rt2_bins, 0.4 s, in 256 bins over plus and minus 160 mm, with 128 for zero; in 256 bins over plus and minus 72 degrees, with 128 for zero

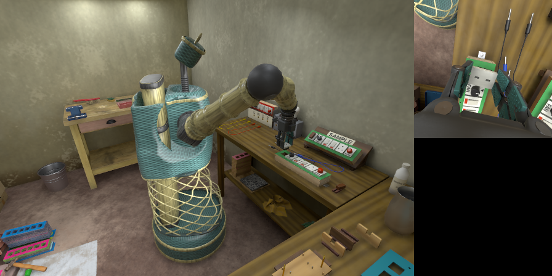R 591 -190 849, 5 5 -100, 93 36 6, 51. Base. Camera 87 -1261 1444, 5 89 -44, 100 -8 -4

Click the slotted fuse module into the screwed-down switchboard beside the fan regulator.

0 128 120 124 125 132 132 169 128 128 128
